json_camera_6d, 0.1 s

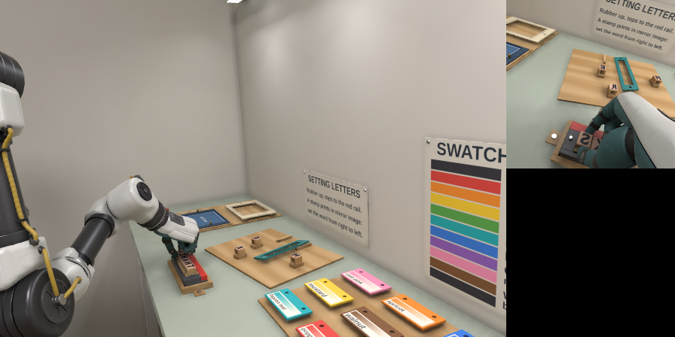R -176 205 960, -8 84 54, 94 -12 33, 7, tips 15 31 124, 16 62 125, 6 44 66, -10 41 59, -22 41 54. Base. Camera 409, -7 -98 -18
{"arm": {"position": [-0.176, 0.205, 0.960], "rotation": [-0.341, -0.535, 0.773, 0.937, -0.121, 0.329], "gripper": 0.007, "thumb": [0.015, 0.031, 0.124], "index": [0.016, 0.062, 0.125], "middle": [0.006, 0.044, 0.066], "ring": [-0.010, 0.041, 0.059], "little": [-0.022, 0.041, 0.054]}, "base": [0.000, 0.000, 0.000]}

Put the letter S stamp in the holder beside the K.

{"arm": {"position": [-0.176, 0.207, 0.960], "rotation": [-0.340, -0.535, 0.773, 0.937, -0.121, 0.328], "gripper": 0.000, "thumb": [0.015, 0.037, 0.123], "index": [0.016, 0.056, 0.124], "middle": [0.006, 0.044, 0.066], "ring": [-0.010, 0.040, 0.060], "little": [-0.021, 0.040, 0.054]}, "base": [0.000, 0.000, 0.000]}
